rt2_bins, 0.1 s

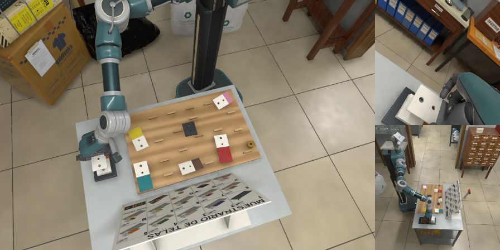R 302 -760 77, 0 0 -100, -27 -96 0, 28, tips 17 18 107, 17 77 108, 6 45 63, -10 43 56, -22 42 51. Base. Camera 694 -665 946, -35 25 -90, 53 85 3

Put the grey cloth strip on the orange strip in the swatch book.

0 128 128 127 128 128 128 221 128 128 128 128 128 128 128 128 128 128 128 128 128 128 128 128 128 128
